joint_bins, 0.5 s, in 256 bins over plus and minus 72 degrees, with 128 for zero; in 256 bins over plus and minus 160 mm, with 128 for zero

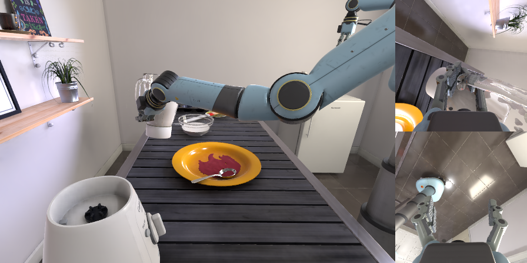R joints 1 105 93 105 -90 3, 371 -585 374, 0 0 -100, 0 -100 0, 104. L joints 37 28 56 49 -45 51, 718 477 151, 82 -10 -57, 55 -18 82, 1. Torso joints 605. Camera 68 848 374, 65 -66 -36, -71 -71 1

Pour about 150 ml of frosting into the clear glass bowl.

128 128 128 128 128 128 255 135 118 131 99 120 119 0 128
